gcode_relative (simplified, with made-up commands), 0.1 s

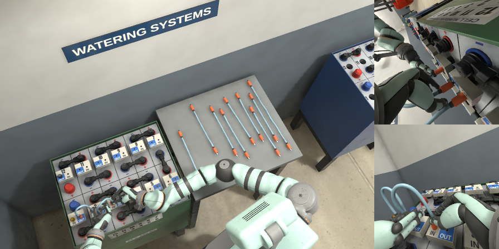R 553 277 927, 21 87 -46, 97 -24 -1, 0, tips 12 35 104, 13 48 106, 5 39 52. L 570 337 934, 94 -10 -31, 11 99 0, 15, tips 13 -21 104, 13 -60 105, 6 -37 63. Base. Camera 94 302 2394, 33 -29 -90, -63 -78 2

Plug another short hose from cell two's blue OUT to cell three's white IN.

T1 G91 G1 X-1.2 Y-10.0 Z4.2
T1 M100 (thumb) -0.6 -1.1 2.0
T1 M100 (index) -0.5 0.8 2.3
T2 G91 G1 X0.2 Y-1.9 Z5.1 A1.0 B2.5 C-0.5 S18.5
M100 (base) 0.1 0.1 0.1
